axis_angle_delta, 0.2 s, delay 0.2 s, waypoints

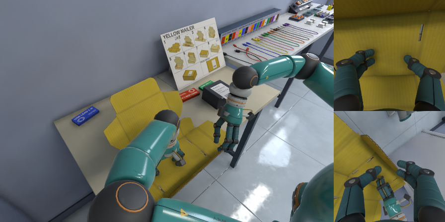R 419 60 907, -17 40 -90, -87 38 33, 33, tips 0 -26 145, 12 25 147, -12 24 147. L 500 231 819, 1 -1 -100, 2 100 -1, 65, tips 0 42 146, 12 -41 147, -12 -41 147. Base. Camera 201 453 1444, 58 -44 -68, -60 -80 0

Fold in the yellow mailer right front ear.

right position: -2.3 -3.0 -0.5; rotation: 0.35 0.62 -0.70 19.6; gripper: 1.8; thumb: 0.0 0.8 0.0; index: 0.0 -0.8 0.0; middle: 0.0 -1.0 0.0
left position: -0.2 0.1 -0.9; rotation: 0.73 -0.20 -0.65 1.1; gripper: 6.6; thumb: 0.0 -0.1 0.0; index: 0.0 -0.3 0.1; middle: 0.0 0.1 0.0
base: 0.0 0.0 0.0
